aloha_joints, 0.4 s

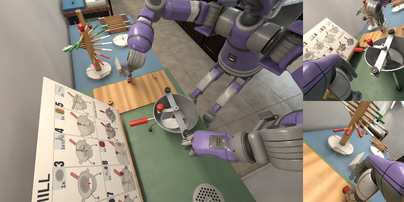R joints 135 38 -120 83 -101 98 -39, 569 -312 857, 1 0 -100, -13 -99 0, 28, tips 15 25 125, 24 68 126, 6 68 125, -10 40 66. L joints 129 46 -82 67 111 -73 -35, 633 220 1008, 0 0 -100, -55 84 0, 35, tips 15 -22 124, 23 -72 126, 6 -71 125, -10 -40 66. Torso joints 338. Base. Camera 823 220 1448, -35 -44 -83, -78 63 0
[2.257, 0.795, -1.430, 1.176, 1.931, -1.274, -0.618, 0.36, 0.015, -0.022, 0.124, 0.023, -0.072, 0.126, 0.006, -0.071, 0.125, -0.010, -0.040, 0.066, 2.355, 0.655, -2.088, 1.452, -1.767, 1.713, -0.681, 0.29, 0.015, 0.025, 0.125, 0.024, 0.068, 0.126, 0.006, 0.068, 0.125, -0.010, 0.040, 0.066, 0.338, 0.000, 0.000, 0.000]

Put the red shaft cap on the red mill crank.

[2.257, 0.795, -1.430, 1.177, 1.931, -1.274, -0.618, 0.36, 0.015, -0.022, 0.124, 0.024, -0.072, 0.125, 0.006, -0.071, 0.125, -0.010, -0.040, 0.066, 2.315, 0.646, -2.094, 1.437, -1.786, 1.682, -0.667, 0.29, 0.015, 0.025, 0.125, 0.024, 0.068, 0.126, 0.006, 0.068, 0.125, -0.010, 0.040, 0.066, 0.338, 0.000, 0.000, 0.000]
